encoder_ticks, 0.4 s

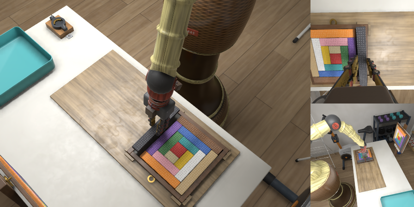R joints -4 37 37 81 -1 25 22, 612 44 73, 0 -1 -100, -29 -96 0, 28. Torso joints 376. Base. Camera 1104 232 1093, -48 -19 -86, -42 90 3
1998,2468,2466,2968,2040,2331,2295,28,376,0,0,2048

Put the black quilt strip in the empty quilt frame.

1995,2475,2464,2962,2052,2332,2307,21,376,0,0,2048
